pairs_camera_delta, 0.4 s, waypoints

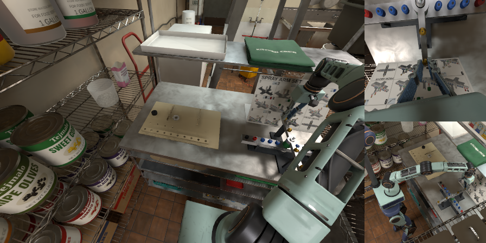R 577 -30 740, 1 64 77, -100 -4 5, 16. Base. Camera 677, 0 -66 -75

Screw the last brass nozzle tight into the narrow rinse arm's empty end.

position x=+0 y=+0 z=+0 rotation rx=+0.0 ry=-0.1 rz=+0.1 grip=+15 | base forward=+0 left=+0 turn_left=+0.0
